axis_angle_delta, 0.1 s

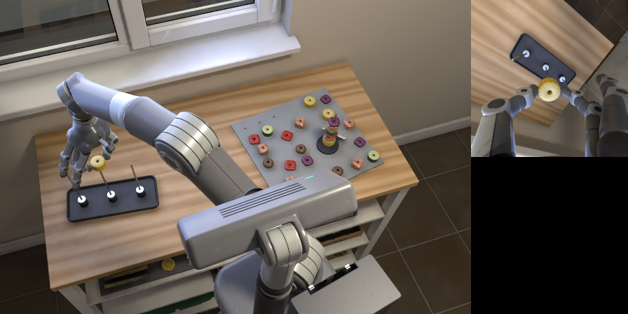R 629 306 1083, -3 9 -100, -28 96 10, 39, tips 0 -32 176, 30 95 176, 0 30 178, -30 95 176. Base. Camera -228 314 2266, 48 -26 -84, -48 -88 0

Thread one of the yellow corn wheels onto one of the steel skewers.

position: -0.1 0.7 0.1; rotation: 0.71 -0.18 0.68 0.4; gripper: 2.4; thumb: 0.0 0.7 -0.2; index: 0.0 0.0 0.0; middle: 0.0 -1.1 -0.3; ring: 0.0 0.0 0.0
base: 0.0 0.0 0.0
